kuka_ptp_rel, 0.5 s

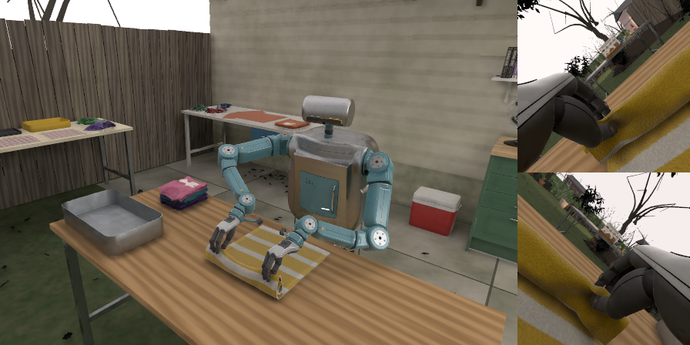R joints 96 29 -115 96 8 -60 107, 656 -117 861, 47 2 -88, 88 4 47, 8, tips 17 38 123, 22 61 125, 4 61 125. L joints 44 18 -41 97 -8 -61 47, 654 123 861, 47 -1 -88, -88 2 -47, 8, tips 16 -38 123, 21 -60 125, 4 -61 125. Torso joints 244. Base. Camera 1403 690 1576, -72 -60 -34, -64 76 2

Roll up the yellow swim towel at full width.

R: PTP_REL {A1 -4.80, A2 0.57, A3 -0.33, A4 1.63, A5 -11.70, A6 -4.85, A7 5.44}
R: GRIP(0.0)
L: PTP_REL {A1 -5.96, A2 0.54, A3 -0.04, A4 1.67, A5 -10.41, A6 6.47, A7 5.32}
L: GRIP(0.0)
